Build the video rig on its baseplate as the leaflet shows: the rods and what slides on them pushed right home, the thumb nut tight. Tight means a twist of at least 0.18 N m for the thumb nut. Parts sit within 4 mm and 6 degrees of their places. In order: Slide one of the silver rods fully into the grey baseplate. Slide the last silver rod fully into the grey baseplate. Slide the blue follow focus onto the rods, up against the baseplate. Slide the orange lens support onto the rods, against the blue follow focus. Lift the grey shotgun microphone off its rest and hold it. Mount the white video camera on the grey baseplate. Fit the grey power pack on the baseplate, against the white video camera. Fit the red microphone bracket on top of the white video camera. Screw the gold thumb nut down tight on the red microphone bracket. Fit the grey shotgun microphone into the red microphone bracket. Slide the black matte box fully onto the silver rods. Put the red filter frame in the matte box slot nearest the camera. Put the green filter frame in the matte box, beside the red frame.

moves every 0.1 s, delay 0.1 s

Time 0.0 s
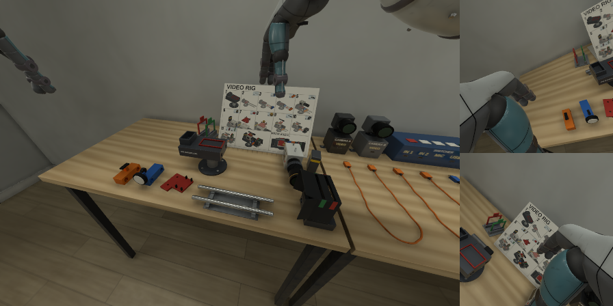C535 R528520353500600499498501600119t521486652i530630654m506630655e633506294 L398520324500600499502499400119t521514652i530370654m506370654e333531230 E498535

hold
E510494
E534480
E567460
E600441
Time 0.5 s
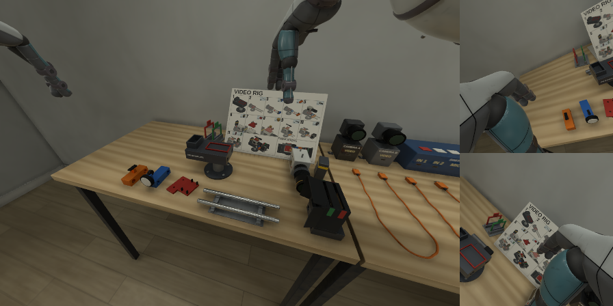C533 R537521350500600499505501600119t521486652i530630654m506630655e637507284 L405521331500600499495499400119t521514652i530370654m506370654e334532242 E503533

E624427
E633422
E625427
E601441
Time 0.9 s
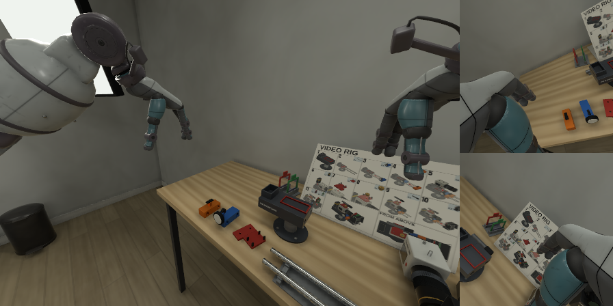C516 R593529317499600499553501585119t521486652i530630654m506630655e648514210 L468528364500600499447499415119t521514652i530370654m506370654e362540321 E532516

E566461
hold
hold
hold
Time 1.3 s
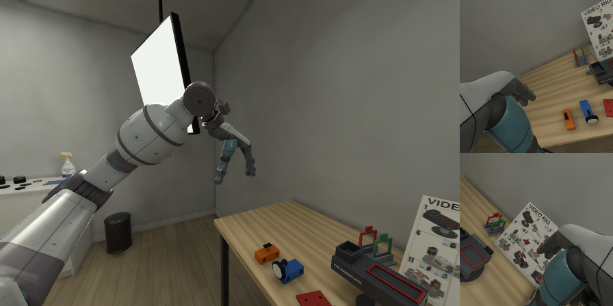C506 R615533288499600500575501567119t521486652i530630654m506630655e638518170 L508532369499600499425499433119t521514652i530370654m506370654e395544357 E548506

hold
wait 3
B503503496
B508508488
B516514477
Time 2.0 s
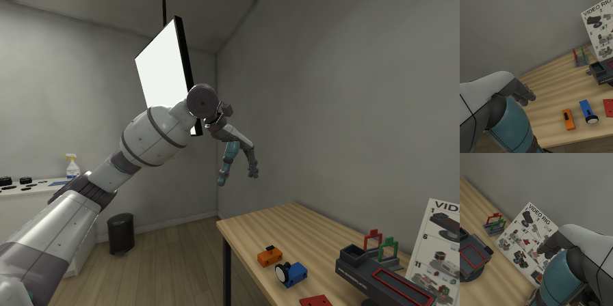C506 R616533287499600500575501566119t521486652i530630654m506630655e637518169 L510532369499600500425499434119t521514652i530370654m506370654e396544359 E549506

B523520467
B529526459
B533530453
B537532449
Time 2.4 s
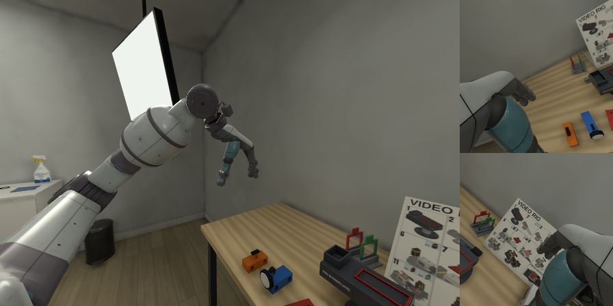C506 R616533287499600500575501566119t521486652i530630654m506630655e637518169 L510532369499600500425499434119t521514652i530370654m506370654e396544359 E549506

B539533446
B539533446
B537532448
B534529452
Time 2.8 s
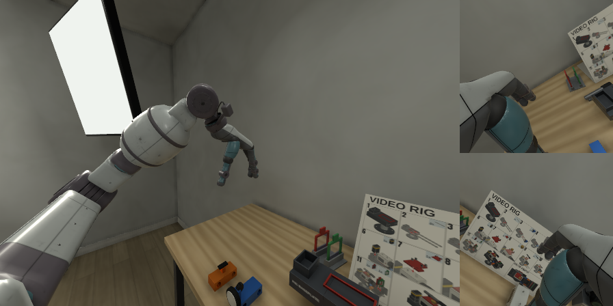C506 R616533287499600500575501566119t521486652i530630654m506630655e637518169 L510532369499600499425499434119t521514652i530370654m506370654e396544358 E549506

B529525457
B524521465
B517516475
B510510485
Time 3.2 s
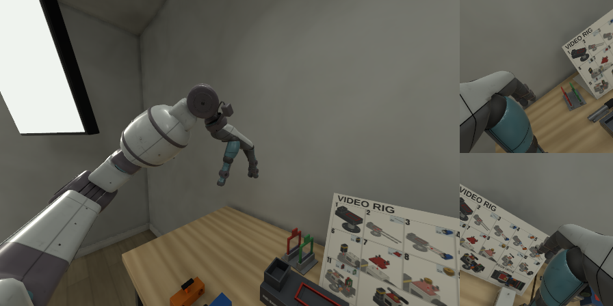C506 R616533287499600500575501566119t521486652i530630654m506630655e637518168 L510532369499600499425499434119t521514652i530370654m506370654e396544358 E549506

hold
hold
hold
hold
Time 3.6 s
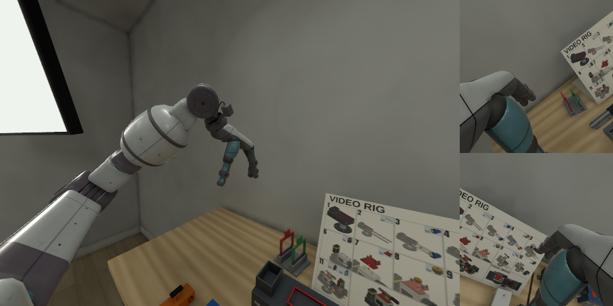C506 R616533287499600500575501566119t521486652i530630654m506630655e637518169 L510532369499600499425499434119t521514652i530370654m506370654e396544358 E549506

hold
hold
hold
hold
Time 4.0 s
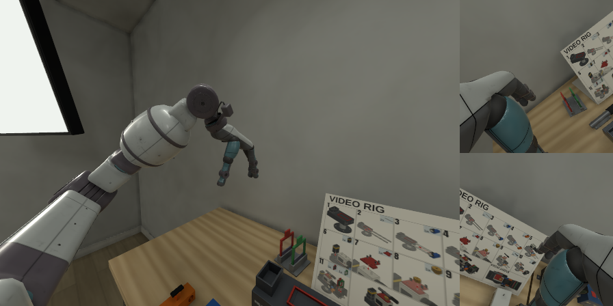C506 R616533287499600500575501566119t521486652i530630654m506630655e637518169 L510532369499600499425499434119t521514652i530370654m506370654e396544358 E549506

hold
hold
hold
R500501500
hold
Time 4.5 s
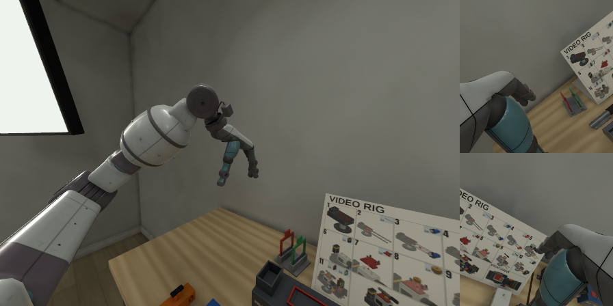C506 R616533287499600500575501566119t521486652i530630654m506630655e637518169 L510532369499600499425499434119t521514652i530370654m506370654e396544358 E549506

Re500497499 L500501500e497497498
Le495493496
Re499495498 Le494493497
Re500496497 Le495494497
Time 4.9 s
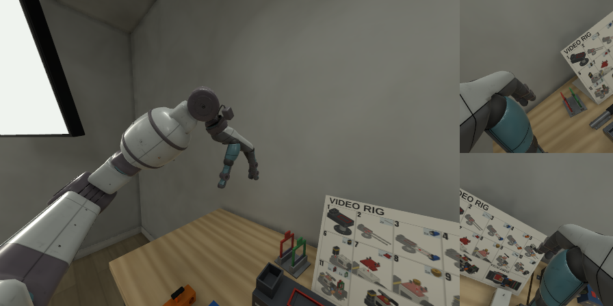C506 R616535287499600500575501566119t521486652i530630654m506630655e638519169 L510534369499600499425499434119t521514652i530370654m506370654e395544358 E549506

Re499493497 Le494493497
Re500493497 Le493491496
R500502500e500493497 Le493491495
Re499491497 Le492488495
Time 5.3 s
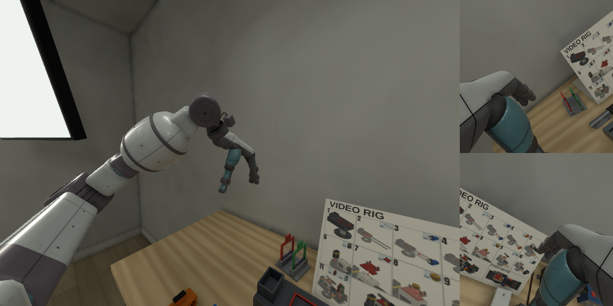C506 R617539288499600499575501566119t521486652i530630654m506630655e638521169 L511539370499600499425499434119t521514652i530370654m506370654e394546357 E549506

Re499492497 Le492488495
Re499491497 Le491487494
Re500491497 L500501500e492487495
Re500489496 Le491485494
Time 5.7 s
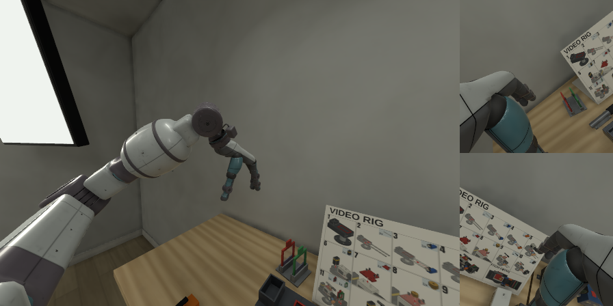C506 R618546289499600499575501566119t521486652i530630654m506630655e639524168 L512545371499600499425499434119t521514652i530370654m506370654e392547356 E549506

R500501500e499488496 Le490483493
Re499489496 Le491484494
Re500491497 Le492486495
R500500500e499489496 Le492484495
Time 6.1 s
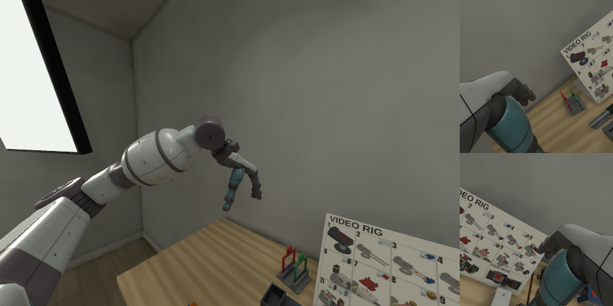C506 R620554291499600500575501566119t521486652i530630654m506630655e641527168 L514553372499600499425499434119t521514652i530370654m506370654e390548355 E549506

Re499489497 Le492484495
Re499490497 Le493485495
Re499490497 Le494485495
Re499490497 Le494486496
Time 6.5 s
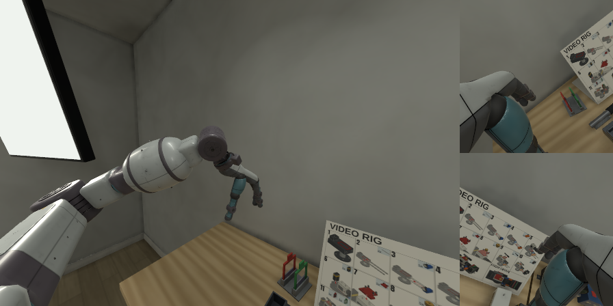C506 R621562292499600500575501566119t521486652i530630654m506630655e642531168 L515561374499600499425499434119t521514652i530370654m506370654e388550354 E549506

Re499490498 L500501500e495487496
R500501500e499490498 Le495486496
Re499489497 Le495484496
Re499488497 Le494483496
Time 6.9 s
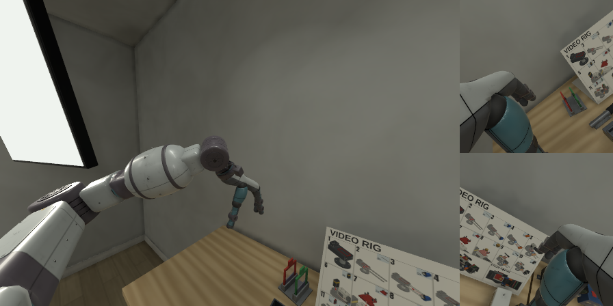C506 R622569293499600500575501566119t521486652i530630654m506630655e643534168 L516569375499600499425499434119t521514652i530370654m506370654e387551354 E549506

Re498487497 Le494482496
Re498487497 Le494482496
Re498487497 Le495482496
Re497487497 Le495482496
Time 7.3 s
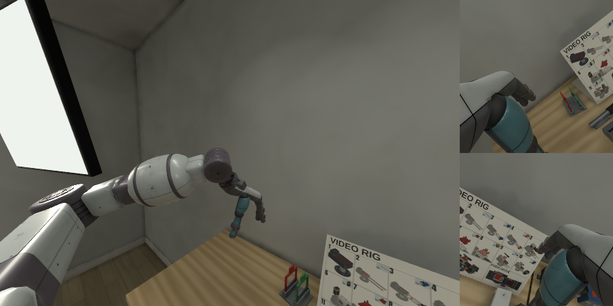C506 R625579295499600500575501566119t521486652i530630654m506630655e644538169 L519578377499600499425499434119t521514652i530370654m506370654e387553354 E549506

Re497486497 Le495481496
Re496485497 Le496481496
Re496485497 Le496481497
Re495485497 Le497481497
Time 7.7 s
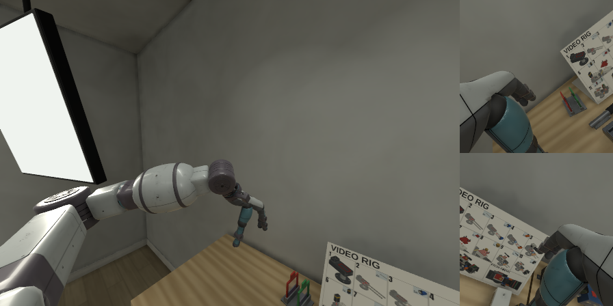C506 R627588298499600500575501566119t521486652i530630654m506630655e645541170 L521588379499600499425499434119t521514652i530370654m506370654e388555355 E549506

Re494484497 L500499500500500500500e497480497
Re493481497 Le497478496
Re492479497 Le497478496
Re491480497 Le498479496
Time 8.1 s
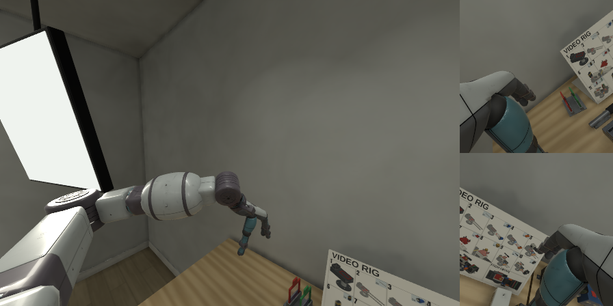C506 R632599302499600500575501566119t521486652i530630654m506630655e648545173 L526598383499600499425499434119t521514652i530370654m506370654e391557358 E549506

Re491483497 Le498482497
R500499499500500500500e492486498 Le498485497
Re493489498 L499500500e499488497
R500499500e494490498 L500498500e499490497
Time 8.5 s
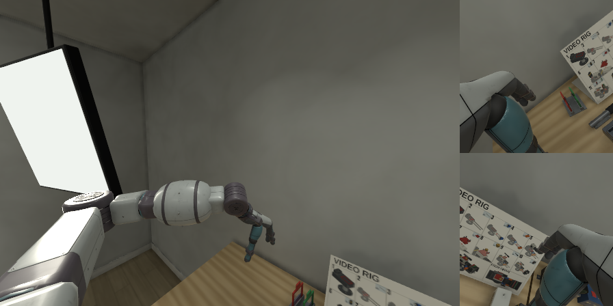C506 R638609307499600499575501566119t521486652i530630654m506630655e650547178 L532609389499600499425499434119t521514652i530370654m506370654e397559362 E549506

R500496501e494490498 Le499491498
Re495492499 Le499493498
hold
R500497500e496494498 L500497500e499495498
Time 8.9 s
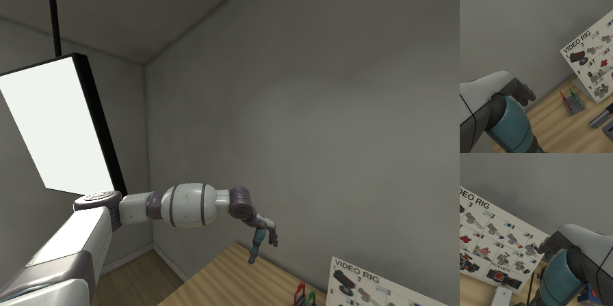C506 R642614311499600499575501566119t521486652i530630654m506630655e652548181 L536613392499600499425499434119t521514652i530370654m506370654e401560364 E549506

R500498499e497496498 Le499496499
Re497495498
R500502499
hold
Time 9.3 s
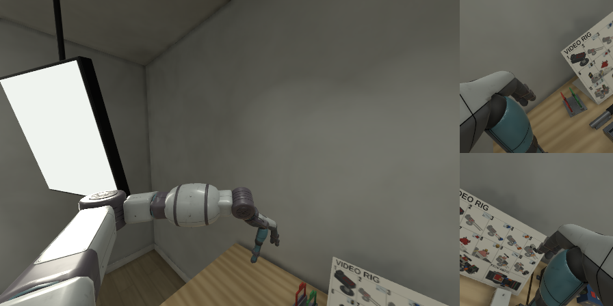C506 R644615312499600499575501566119t521486652i530630654m506630655e652548182 L538615394499600499425499434119t521514652i530370654m506370654e403560366 E549506

hold
hold
hold
E494507
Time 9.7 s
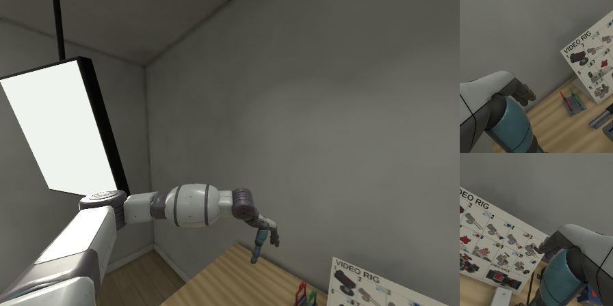C506 R644615312499600499575501566119t521486652i530630654m506630655e652548182 L538615394499600499425499434119t521514652i530370654m506370654e403560366 E549506

E476528
E449561
E421595
E400620
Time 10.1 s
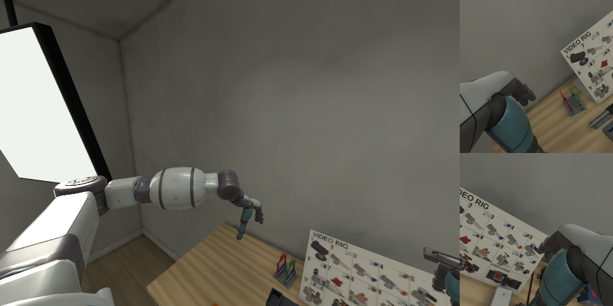C514 R633612328499600499567501574119t521486652i530630654m506630655e656545200 L518611397499600499434499425119t521514652i530370654m506370654e386556352 E542514

E391630
E396624
E415601
E445566
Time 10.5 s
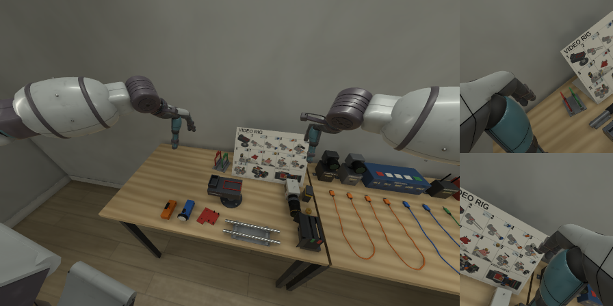C544 R577599377500600499529501596119t521486652i530630654m506630655e653532271 L443598389500600499472499404119t521514652i530370654m506370654e344544293 E516544

hold
hold
hold
hold
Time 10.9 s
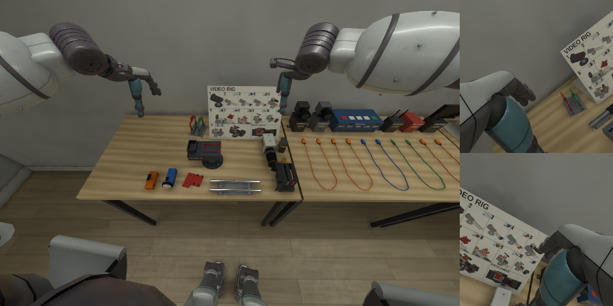C554 R555596387500600499515501599119t521486652i530630654m506630655e645529293 L422595382500600499485499401119t521514652i530370654m506370654e336540273 E508554

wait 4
Ri501500500m501500500
Ri503500500m502500500
Ri503500500m503500500
hold
hold
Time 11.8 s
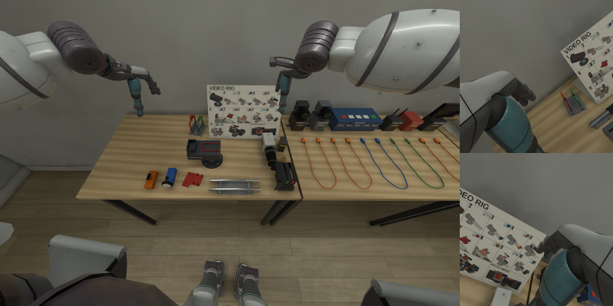C554 R555596388500600499515501599119t521486652i533629654m508630655e645529293 L421595382500600499485499401119t521514652i530370654m506370654e336540272 E508554

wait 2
R496504495501499500500t500501500i501496501m500499500 L504500495500503500500
R492510489t500504501i501493501m500495500 L510499490500507500500
R486518479501499500500t500507501i500491500m500492500 L517499482501511500500
R482524472502499500500t500509501i500490500m500490500e500510501 L524498475501515500500
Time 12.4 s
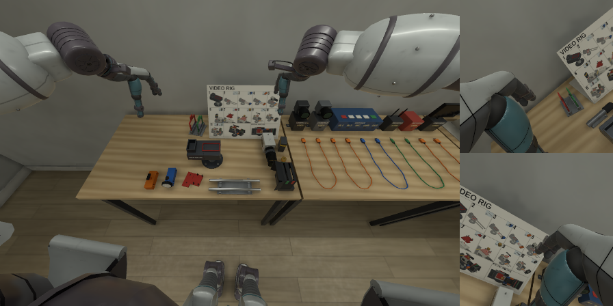C554 R553598385500600500514500599118t521488652i534625655m509628654e645530293 L423595380500600499481499402119t521514652i530370654m506370654e336540272 E508554

R477532465503498499500t500510500i500490500m500490500e499513503 L530498469500519500500
R474534462503498499500t500510500i500490500m500490500e497517505 L533497466500521500500
R473537461502498500500t500510500i500490500m500490500e494522508 L532498467500520499500
R473537461502497500500t500510500i500490500m500489500e493523509 L528499472500517499500
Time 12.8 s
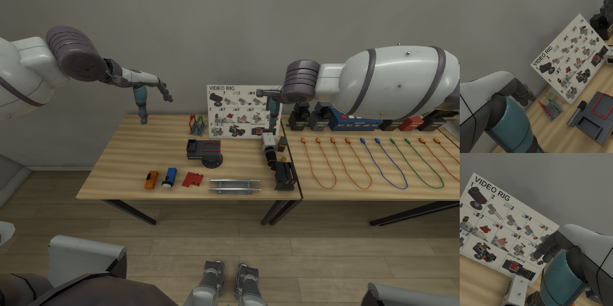C554 R544610372501600504512496599092t522501653i534611655m509615654e645536295 L435594367499600500456500410119t521514652i530370654m506370654e335540269 E508554

R472537461503497500500t500511500i500490500m500489500e490525511 L520499480500513499500
R472536461503498500500t500511500i500489500m500489500e487527513 L513498487500509499500
R473536461502498500500t500511500i500489500m500489500e484530514 L506499494
R473538460502497499500t500510500i500495500m500489500e482533515 L502501498
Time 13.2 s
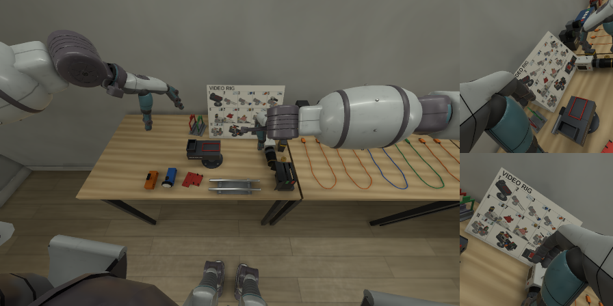C554 R533625355500600509509491599065t522514653i534598655m509601654e641546299 L444593358500600501439501421119t521514652i530370654m506370654e335540268 E508554

R473537461503497499500t500509500i500495500m500495500e479534515
R473536461503498500500t500502500m500496500e476536514
R473537460502498500500t500503500i500498500e474539513
R473536460502498500500t500501500i500499500e471541512
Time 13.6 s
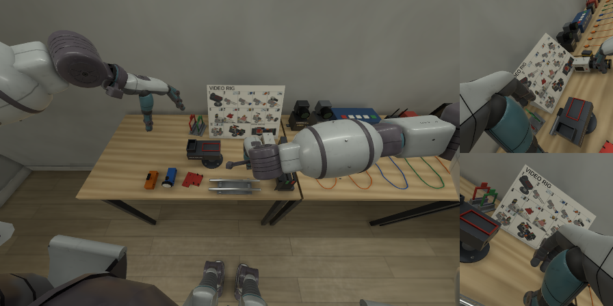C554 R521641339501599513505487599046t522524653i534590655m509592654e632561305 L445593357500600501438501421119t521514652i530370654m506370654e335540269 E508554

R476533464503498500500t500507499i500496499m500496499e472539510
R479528470502498500500t499500500i500499500m501500500e475534507
R485521478501499500500t500499500i500501500m500501500e481525504
R490514485501499500500t500498500e487516502
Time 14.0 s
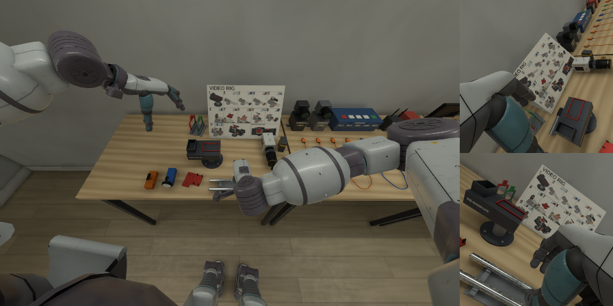C554 R511655323500599516502484599039t521528653i534587654m509588654e620577309 L445593357500600501438501421119t521514652i530370654m506370654e335540268 E508554

R495507493
hold
hold
hold
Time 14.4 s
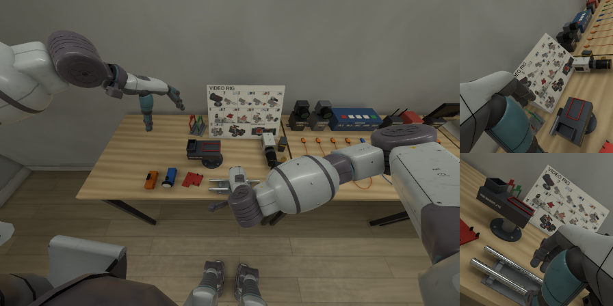C554 R508659320500598518501482598043t521526653i534589654m509590654e616582310 L445593357500600501438501421119t521514652i530370654m506370654e335540269 E508554

hold
R500509501t500501500i500499500m500499500
R500518501t500505500i500496500m500495500
R500525500e496512497
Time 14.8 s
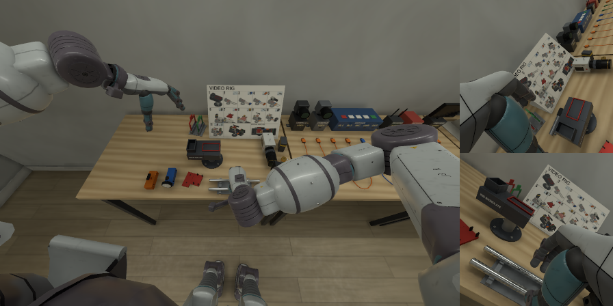C554 R508660320500598517501483598043t521526653i534589654m509590654e617582310 L445593357500600501438501421119t521514652i530370654m506370654e335540269 E508554

R500527500i500496500m500495500e495512497
R500523500t500503500i500496500m500496500e496510497
R500515500t500503500
R500507500t500505499m500498499
